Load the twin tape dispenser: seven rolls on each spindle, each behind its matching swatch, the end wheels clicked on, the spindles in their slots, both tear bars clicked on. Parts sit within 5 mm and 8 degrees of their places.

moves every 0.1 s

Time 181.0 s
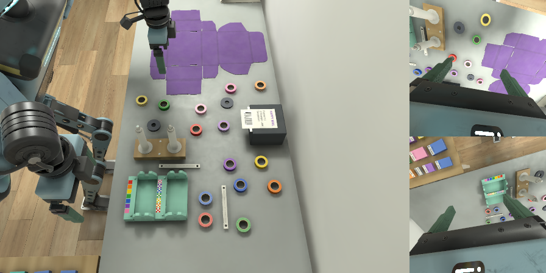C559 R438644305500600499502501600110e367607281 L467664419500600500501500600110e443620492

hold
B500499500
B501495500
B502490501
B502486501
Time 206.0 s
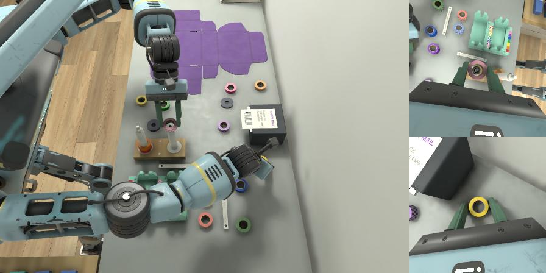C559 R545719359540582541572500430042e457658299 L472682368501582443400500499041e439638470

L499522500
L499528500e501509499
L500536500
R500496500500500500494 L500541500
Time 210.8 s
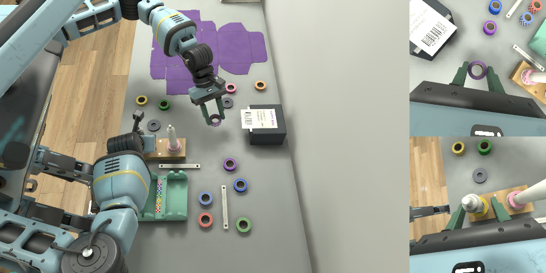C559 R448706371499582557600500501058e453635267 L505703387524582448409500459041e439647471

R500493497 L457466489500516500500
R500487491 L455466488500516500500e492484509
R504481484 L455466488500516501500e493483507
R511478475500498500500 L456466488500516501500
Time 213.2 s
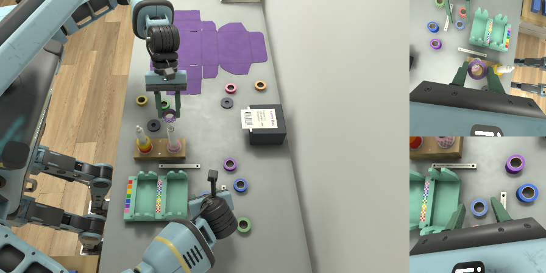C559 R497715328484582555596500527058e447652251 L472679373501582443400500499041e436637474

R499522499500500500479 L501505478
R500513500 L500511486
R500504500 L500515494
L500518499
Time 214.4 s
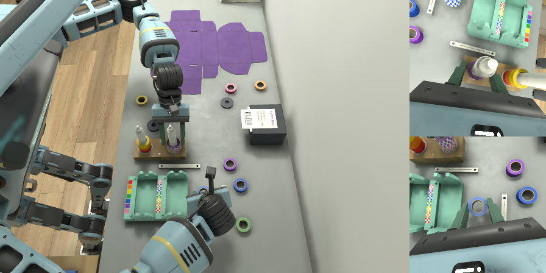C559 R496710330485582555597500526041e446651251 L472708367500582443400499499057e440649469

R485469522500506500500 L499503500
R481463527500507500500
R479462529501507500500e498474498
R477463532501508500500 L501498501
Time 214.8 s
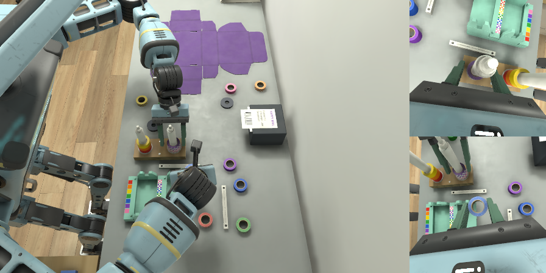C559 R487694342492582557599499515041e446641249 L472708367500582443400500499058e440650469

R475466535500508501500 L501496501
R474470537500507501500 L500489506
R474475536500506501500 L499483514
R478481529500505500500 L497481526
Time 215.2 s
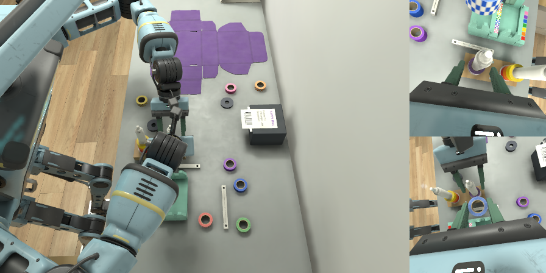C559 R475682357497582557600500505041e447630254 L472703372501582443400500499058e438648472

R484487521500504500500 L494483536
R492494511 L490495542
L488507545e466500532
L487512546
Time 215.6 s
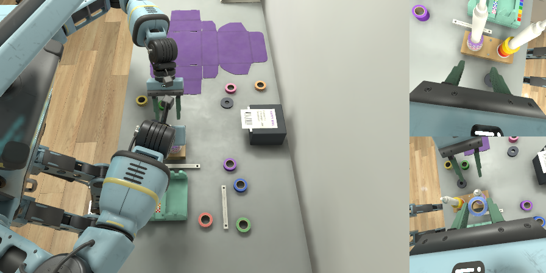C559 R472680361499582557600500502041e448626257 L467702391501582442400500498058e425647484

L487512546
L487512545
L488511543
R500500500 L490509534
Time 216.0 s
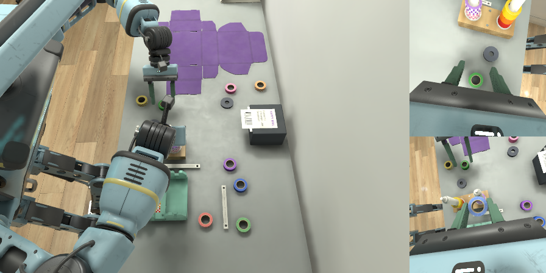C559 R472680361499582557600500502041e448626257 L461707410501582442400500498058e408649495

L493507523
L497503511
L499501503
hold
hold
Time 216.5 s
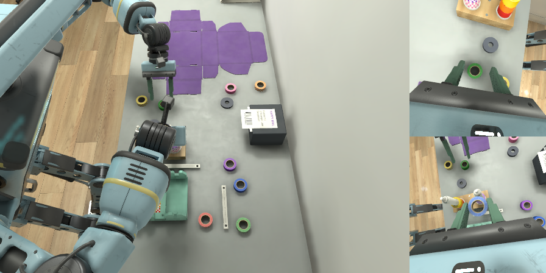C559 R472680361499582557600500502041e448626257 L460708414501582443400500498058e403649497

R500500511e504496510 L500511500
R501502522e508495519 L501521501
R501506525e509497521 L501524502
R501509520 L501520501500500500479
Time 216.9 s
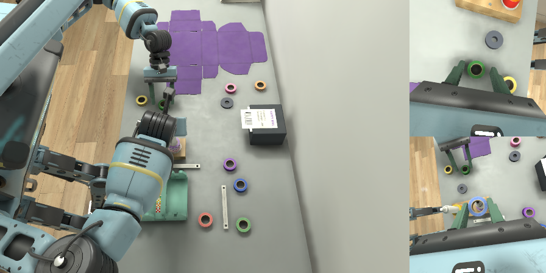C559 R472681369499582557600500502041e450625264 L460716415501582442400500499058e404651497

R500514511 L501512499
R500519503
R500523500501501500500
R500527500
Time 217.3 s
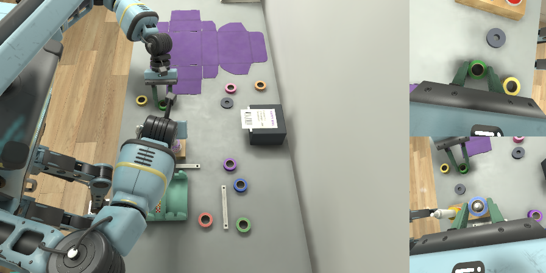C559 R472689371499582557600500502041e452628267 L460718414500582442400500499041e405652496

R501534500 L500500500500500500495
R501538500 L500499500
R500532499 L500492500
R500521500500500500517 L500484500
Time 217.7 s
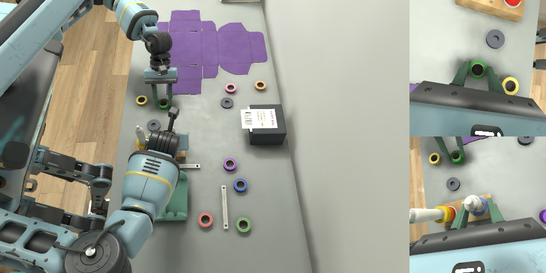C559 R473704371499582558600500501041e454636268 L461716414501582443400500499041e404652496

R500510500 L499481497
R499503500 L497480492
Re500496501 L494477483500500500500
L491474474
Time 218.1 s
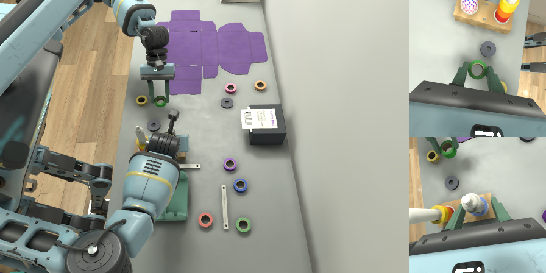C559 R472706371499582558600500501058e454637268 L459706409501582443400500498041e405649496

R500498500 L489470467e515488494
R501496499 L488468464
R500489493 L487466463
R501482486 L486466462
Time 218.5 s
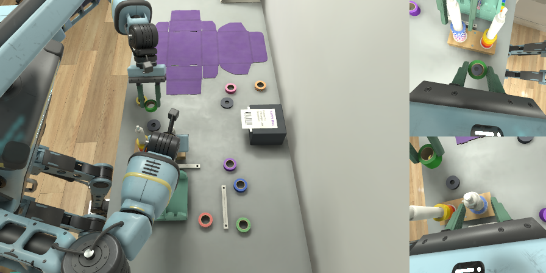C559 R472704370499582557600500501058e454636267 L454694395501582443400500498041e413644493

R506478477500502499500 L487466463
R512479471500505500500 L488468465
R519487470500510500500 L490474472e520483484
R525497471500515500500 L493482480e513486488
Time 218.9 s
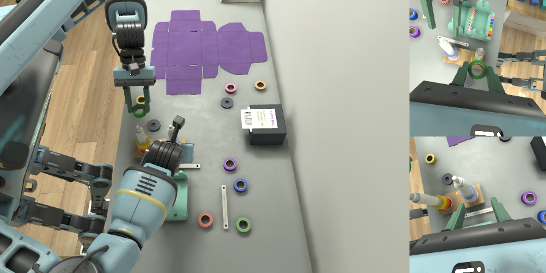C559 R478696358504582557600500493058e449632257 L449680381501582443400500498041e424637485

R530501469500517500500e490492485 L497491490
R532502466499518501500e490494485 L499498497
R533501465499518500500e491498486
R532504465500518500500e492499488
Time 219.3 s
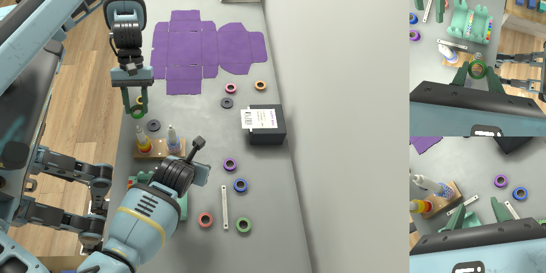C559 R494696343521582553593500464058e445630250 L448678378501582443400500499041e425635484

R532506465500518500500
R532508466500518500500
R531510467500518500500
R530512467500517500500
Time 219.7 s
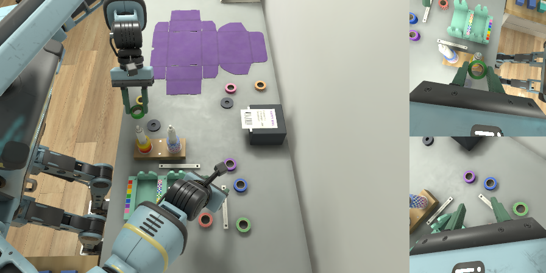C559 R506700330533582547582500442058e442631246 L448678378500582443400500499041e425635484

R530514467500517500500
R530515466499518500500
R529515466499518500500e502503502
R528513469500517499500e503503503
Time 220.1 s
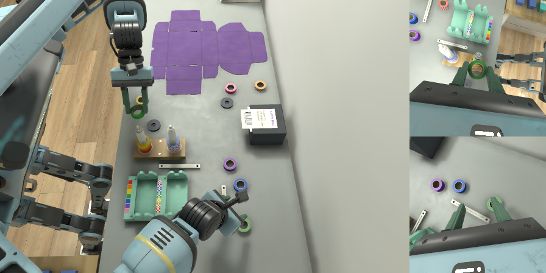C559 R520706315544582536563500423058e443633246 L448678378500582443400500499041e425635484

R522511475500513499500e503504503
R515508483500509500500e502503503
R507504491
hold
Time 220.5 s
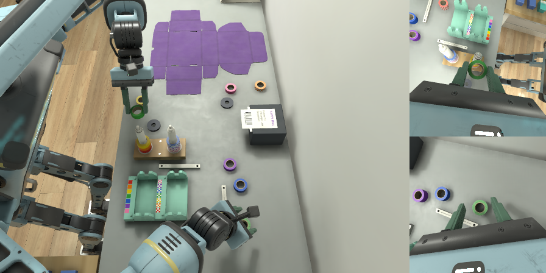C559 R527710307549582530552500414058e444635247 L448678378500582443400500499041e425636484

R500500500
hold
R500500500
hold
R500505500 L500500495
R500515501 L500501485
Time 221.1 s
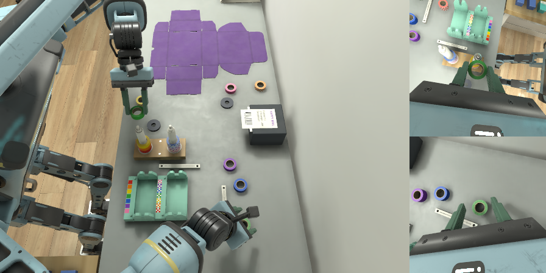C559 R527711307549582530552500414058e444635247 L448678376501582443400500498041e426635483

R499522500 L501503478
R499524500 L501506477
R500517501500501500479 L500509483
R500508501 L500514492
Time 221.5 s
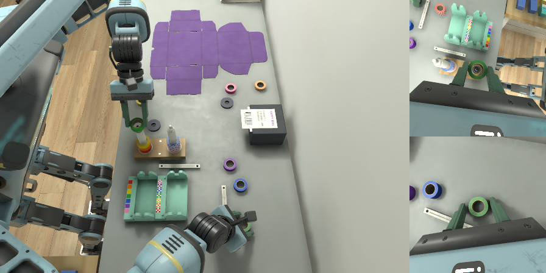C559 R527719307549582529551500414054e445640249 L448681368500582443400499499041e434635476

L500518498
L500520500e501506500
L500525500
R500500499500500500495 L500532500
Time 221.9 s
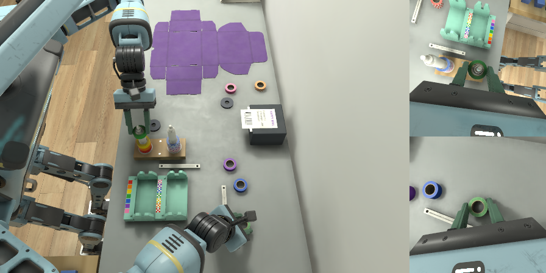C559 R527720308549582529551500414041e445640249 L448690368500582443400499499041e435639475

R500496500 L500532500
R500487500 L500524501
R498481502 L500514501500500499517
R495481506500499500500
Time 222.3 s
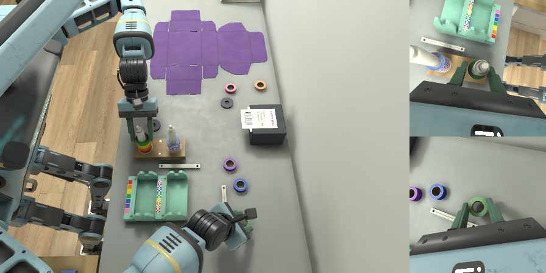C559 R526714308549582529551500414041e444638248 L448701368501582443400500499054e435645475

R490484511500495500500
R485486517500490500500e497490497
R478486523500486500500e495490498
R472483530500483500500 L500498500
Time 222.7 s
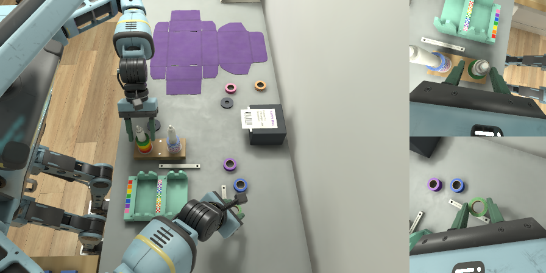C559 R518707316544582537565500424041e443633246 L448701368501582443400500499058e435645475

R468480534500481500500 L500492504
R468478535500481500500 L500483510
R467480535500481500500 L498482522e481489519
R467480535500481500500 L496486537e467493531
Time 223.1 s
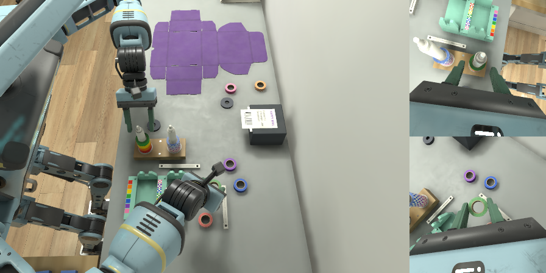C559 R503698331532582548584499445041e442630246 L448694375501582443400501499058e431642480

R467480535500481501500 L493497546e457501536
R466480535500481501500 L491510549e451508536
R467478534501481500500 L491518549e449509531
R467480533500481500500 L490521550
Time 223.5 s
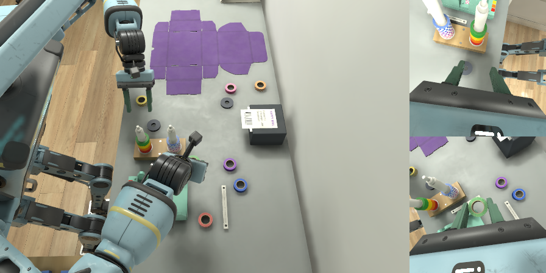C559 R488689346516582555596500472041e443628249 L444699396501582442400501499058e409645495

R467479533500481500500 L490520549
R467480532500482500500 L491520549
R471483528501484501500e507493515 L492518543
R479487521501488501500e506495513 L494513532
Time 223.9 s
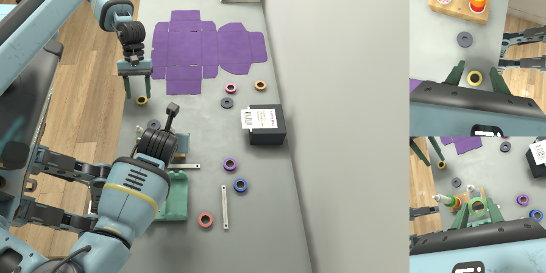C559 R475681359502582557600500497041e446625255 L440707416501582442400501498058e387647502

R488492512500493500500 L496508519
R495498505500497500500
R499499501 L500501501
hold
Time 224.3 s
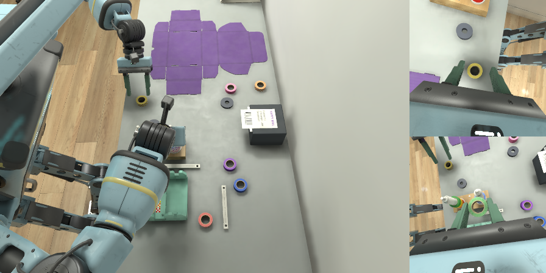C559 R472680361499582557600500502041e447624257 L439708419501582443400500499058e382647502

hold
R501501510 L501510500
R502502520 L501520500
R502505525 L501523501
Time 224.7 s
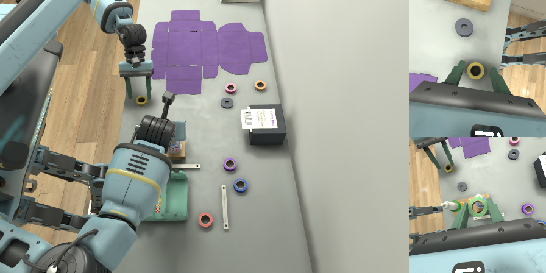C559 R473680366499582557600500502041e449624261 L439714419501582443400500499058e384648502

R501507522 L501520501500500500479
R500512513 L501512500
R500516505 L500504500
R500519501
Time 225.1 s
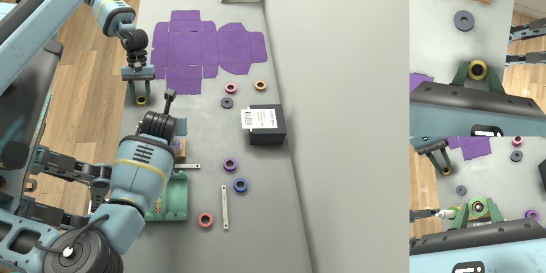C559 R473685371499582557600500502041e452626267 L440718420501582442400500499041e385649502

R500522500
R500529500e503509503 L500500500500500500495
R500533499e504513504 L500499500
R500528499e504513503 L500492500
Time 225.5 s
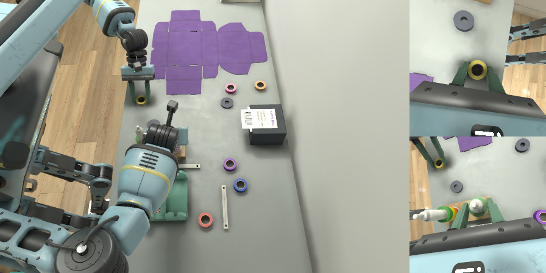C559 R472697371499582557600500502041e453631268 L439718420501582442400500499041e385649502

R500520500500500500517 L501484499
R500510500 L503481496
L506481492
L511481484
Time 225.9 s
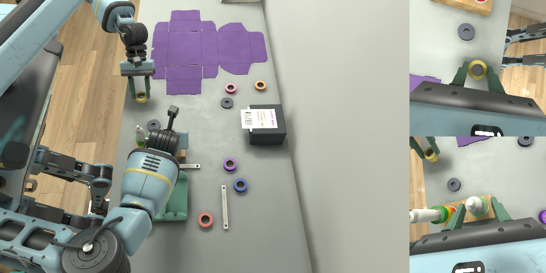C559 R472703371499582557600500502058e454634269 L441710418501582443400500499041e386648502

L518479477
R500498500 L523476470e541492489
R500496499 L526474466e545490485
R500490494 L527472465500499500500e544490483
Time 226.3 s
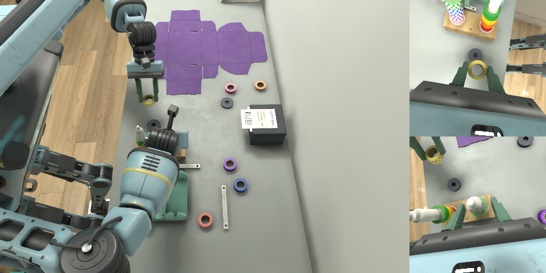C559 R472701371499582557600500502058e454634268 L452698404501582443400500499041e402645498

R501483487 L526472464
R506479477500502500500 L527472464
R514478470500504500500 L527472464
R523489466500507500500e488497476 L527472465
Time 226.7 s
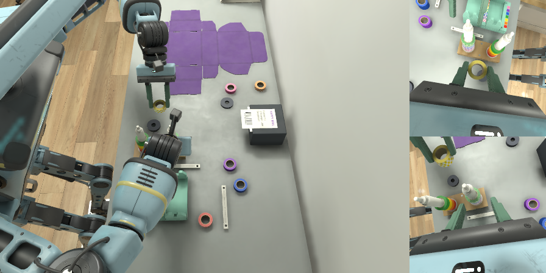C559 R476693362501582557600500499058e450631260 L462688390501582443400500498041e421640488

R532499466500510500500e490499481 L525474467
R536506467500512500500 L520480474
R538509469500512500500 L513486482
R541512473500512500500 L507492491
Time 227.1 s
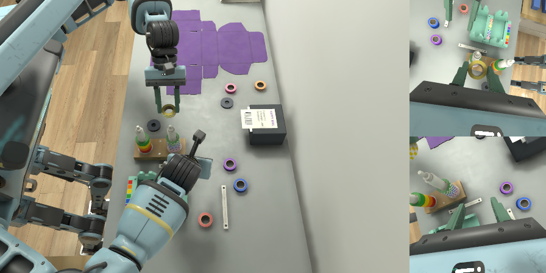C559 R491695348510582557598500482058e446633252 L471679379501582443400500498041e432635477

R543514478500512500500
R544517484499513500500
R545519490499513500500
R544521493500512500500
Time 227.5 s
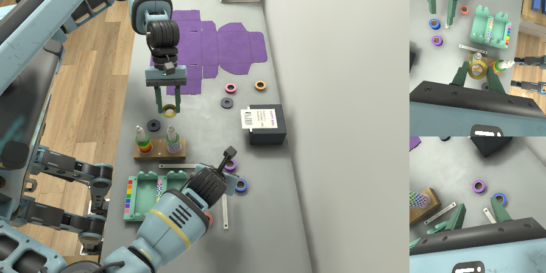C559 R513703340521582553592500462058e449638256 L472678378501582443400500498041e433635477

R542521494500511499500e511513521
R533516495500508499500e509508519
R522510497500506499500e506507513
R511504499
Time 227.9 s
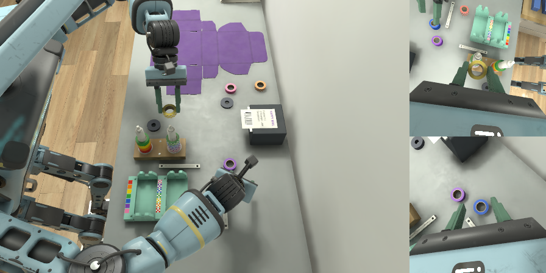C559 R526709339528582550588500452058e453643264 L472678378501582443400500498041e433635477

R503502500500501500500
hold
hold
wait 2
R500510500 L501501488
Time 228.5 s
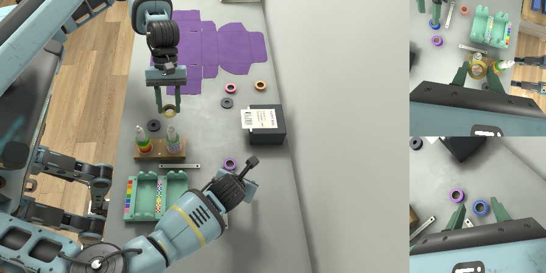C559 R526710339528582550587500451058e453644264 L472678378501582443400500498041e433635477

R500521500 L501502477
R500525500 L501506475
R499521500500500500479 L501511480
R499512501 L501516490
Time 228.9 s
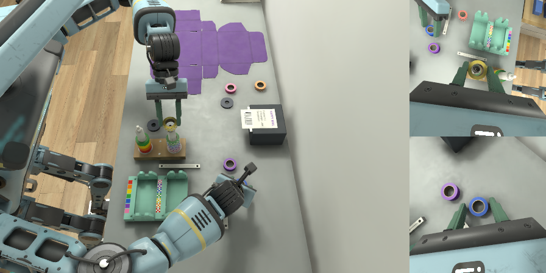C559 R526719339528582550587500451045e453649265 L473682368501582443400500498041e439635470

L500519497
L500524500e501508500
L500529500e501509500
R500501500500500500495 L500527500
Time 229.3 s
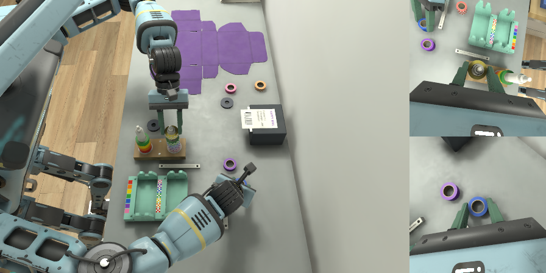C559 R526720339528582550587500451041e453650266 L473693368501582443400500498041e440639470

R500499500 L500521500500500500517
R500492500 L500512500
R499485500 L500504501
R495481501
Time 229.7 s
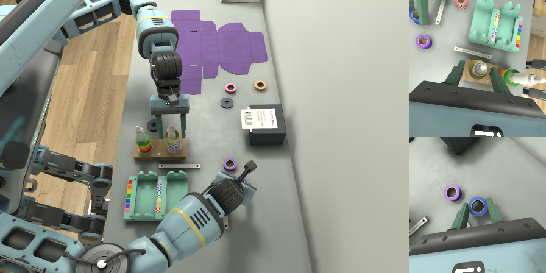C559 R525715339528582550587500451041e453648265 L473697368501582442400500498058e440642469

R490482503500499500500
R481484506500496500500 L500498500
R472486509500493500500 L500496501
R462483512500492500500 L500488507
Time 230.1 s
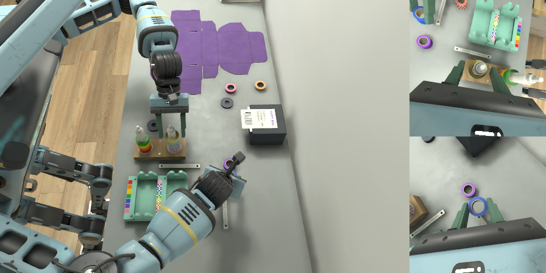C559 R517709341525582552590500456041e451642260 L473696368501582443400500498058e440642470

R455481514500491500500e491478485 L501481514
R452479515500490501500e491477487 L510475523500496500500
R452479515500490501500 L520475530500493500500
R453479515500490500500 L532483533500491500500
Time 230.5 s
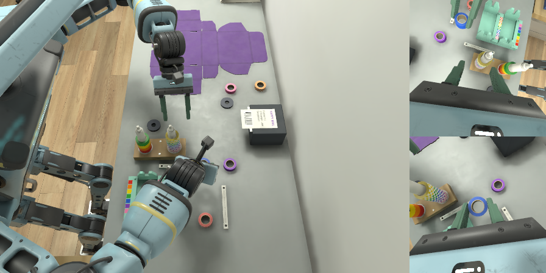C559 R494699348517582555596499471041e448633254 L479685379505582443400500491058e435639476

R452480515500490501500 L539494532500490500500
R452479515500491501500 L537503527500487500500e497499503
R452480515500491500500 L533508523500485500500
R452480515500490500500 L535511525500484499500
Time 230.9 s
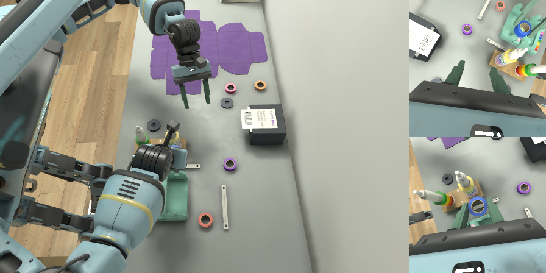C559 R476691353511582556598499483041e445625252 L493686390515582444403500474058e432639478

R452480514500490501500e495483501 L540515529501484500500
R454480514500491501500 L543515531500484500500
R456481514500491500500 L543515532500484500500
R464484511500492500500 L542515532501484499500
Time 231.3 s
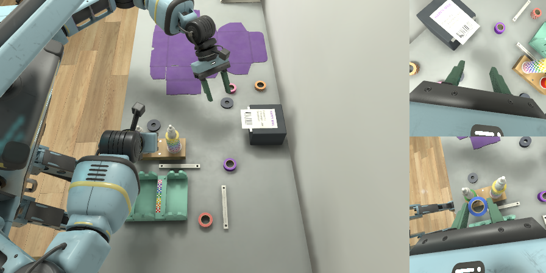C559 R453682359502582557600499498041e443618253 L513693406529582450414499449058e433642477

R475489507500495501500 L542515531501484499500e507504492
R488495504500497501500 L542516532500484500500e510505489
R496499502 L543515532500484500500e513506485
L543516532500484499500
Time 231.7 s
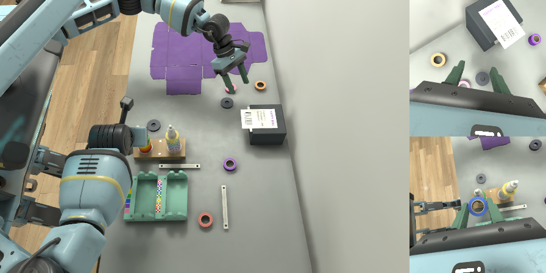C559 R448679360499582557600500502041e443616254 L532700420540582459429499430058e438645473

L542515531500484499500
L540514531501485500500
L539512529501486499500
L532511523500488499500
